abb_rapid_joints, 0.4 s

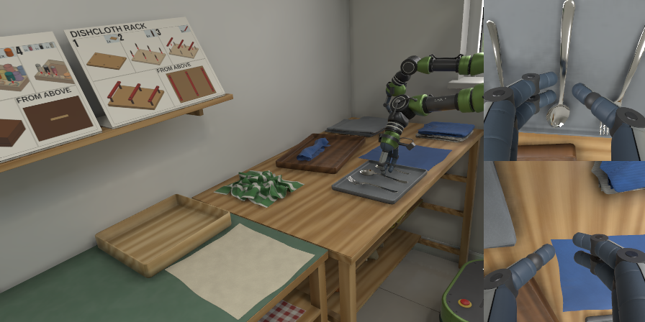R joints -6 11 81 -5 -53 -173, 594 -178 129, -2 -1 -100, -100 0 2, 20, tips 0 -19 146, 12 18 146, -12 18 146. L joints -2 -9 88 -42 -78 -75, 419 282 46, 14 0 -99, -2 100 0, 17, tips 0 17 145, 12 -16 146, -12 -16 146. Torso joints 804. Base. Camera -188 1542 635, 70 -63 -35, -70 -71 -12
T_ROB_R: MoveAbsJ [-5.7,10.6,80.9,-5.0,-53.0,-172.7], vmax, fine, tool0;
T_ROB_R: g_MoveTo 20.0;
T_ROB_R: Set_thumb [0.0,-19.2,145.5];
T_ROB_R: Set_index [11.5,17.7,146.5];
T_ROB_R: Set_middle [-11.5,17.9,146.4];
T_ROB_L: MoveAbsJ [-2.0,-9.0,88.2,-41.7,-77.5,-75.3], vmax, fine, tool0;
T_ROB_L: g_MoveTo 16.5;
T_ROB_L: Set_thumb [0.0,17.5,145.2];
T_ROB_L: Set_index [11.5,-16.1,146.2];
T_ROB_L: Set_middle [-11.5,-16.2,146.3];
Set_torso [803.5];
Set_base [0.0,0.0,0.0];

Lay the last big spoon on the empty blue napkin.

T_ROB_R: g_MoveTo 20.4;
T_ROB_R: Set_thumb [0.0,-18.7,145.0];
T_ROB_R: Set_index [11.5,18.1,146.6];
T_ROB_R: Set_middle [-11.5,18.3,146.5];
T_ROB_L: MoveAbsJ [-2.3,-7.5,83.0,-42.2,-75.5,-72.0], vmax, fine, tool0;
T_ROB_L: g_MoveTo 16.7;
T_ROB_L: Set_thumb [0.0,17.2,145.2];
T_ROB_L: Set_index [11.5,-16.5,146.3];
T_ROB_L: Set_middle [-11.5,-16.6,146.4];
Set_base [0.2,0.0,0.0];
